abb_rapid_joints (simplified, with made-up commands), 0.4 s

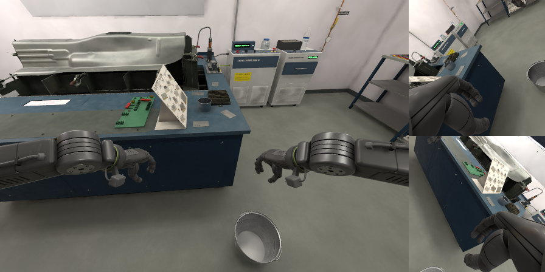R joints 121 70 -124 137 68 -50 45, 422 -190 934, 0 1 -100, 87 50 0, 28, tips 12 19 104, 20 59 105, 5 59 105, -8 34 56, -18 33 50. L joints 107 71 -108 137 68 -56 43, 422 178 938, 0 1 -100, -86 51 1, 28, tips 12 -19 104, 20 -60 105, 5 -60 105, -8 -34 56, -18 -33 50. Torso joints 651. Base. Head 0 40. Camera 137 -5 1331, 76 0 -64, 0 -100 0
T_ROB_R: MoveAbsJ [120.7,69.9,-123.8,136.7,68.1,-50.0,45.1], v10, fine, tool0;
T_ROB_R: g_MoveTo 27.5;
T_ROB_R: Set_thumb [12.3,19.2,104.2];
T_ROB_R: Set_index [19.8,59.5,105.5];
T_ROB_R: Set_middle [5.1,59.2,105.0];
T_ROB_R: Set_ring [-8.0,33.7,55.7];
T_ROB_R: Set_little [-18.0,32.7,50.2];
T_ROB_L: MoveAbsJ [107.4,70.8,-108.3,136.6,68.1,-55.6,42.9], v10, fine, tool0;
T_ROB_L: g_MoveTo 28.2;
T_ROB_L: Set_thumb [12.2,-18.9,104.1];
T_ROB_L: Set_index [19.5,-59.7,105.0];
T_ROB_L: Set_middle [5.5,-59.6,105.1];
T_ROB_L: Set_ring [-8.4,-34.0,55.7];
T_ROB_L: Set_little [-17.6,-33.0,49.8];
Set_torso [651.2];
Set_base [0.0,0.0,0.0];
Set_head [0.0,40.1];

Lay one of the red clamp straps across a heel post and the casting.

T_ROB_R: MoveAbsJ [120.7,69.9,-123.7,136.8,68.0,-50.1,45.2], v100, fine, tool0;
T_ROB_R: g_MoveTo 28.0;
T_ROB_R: Set_thumb [12.4,19.0,104.2];
T_ROB_R: Set_index [20.3,60.0,105.2];
T_ROB_R: Set_middle [5.1,59.4,104.9];
T_ROB_R: Set_ring [-8.1,33.5,54.9];
T_ROB_R: Set_little [-17.9,32.7,50.3];
T_ROB_L: MoveAbsJ [107.4,70.9,-108.3,136.7,68.1,-55.5,42.8], v100, fine, tool0;
T_ROB_L: g_MoveTo 28.1;
T_ROB_L: Set_thumb [12.4,-19.3,104.1];
T_ROB_L: Set_index [19.5,-59.3,105.0];
T_ROB_L: Set_middle [5.5,-59.3,105.1];
T_ROB_L: Set_little [-17.3,-33.0,49.9];
Set_base [12.3,49.1,-2.4];
Set_head [0.1,40.1];
